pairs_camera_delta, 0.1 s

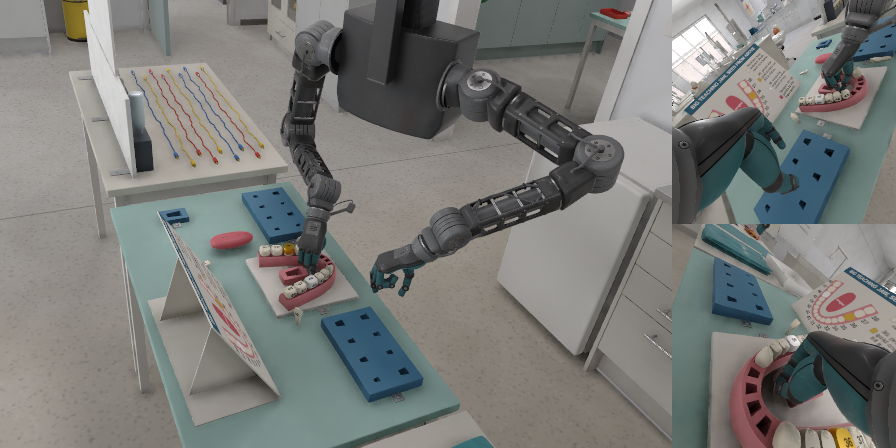R -64 125 1694, -11 87 47, -23 44 -87, 0, tips 14 40 123, 18 49 125, 7 44 67, -10 42 60. L 122 151 1440, -10 83 55, 99 13 -2, 29, tips 15 -16 125, 15 -76 126, 7 -44 75, -10 -40 66. Base. Camera 1082, 9 -83 -55

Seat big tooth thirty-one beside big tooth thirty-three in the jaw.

R: position x=+1 y=+2 z=-1 rotation rx=-0.5 ry=+4.7 rz=+3.2 thumb thumb_x=+2 thumb_y=+13 thumb_z=-5 index index_x=+2 index_y=-13 index_z=-5 middle middle_x=+0 middle_y=+0 middle_z=-3 ring ring_x=+0 ring_y=+1 ring_z=-3 | L: position x=+0 y=+0 z=+0 grip=+1 thumb thumb_x=+0 thumb_y=+0 thumb_z=+0 index index_x=+0 index_y=+0 index_z=+0 middle middle_x=+0 middle_y=+0 middle_z=+0 ring ring_x=+0 ring_y=+1 ring_z=-1
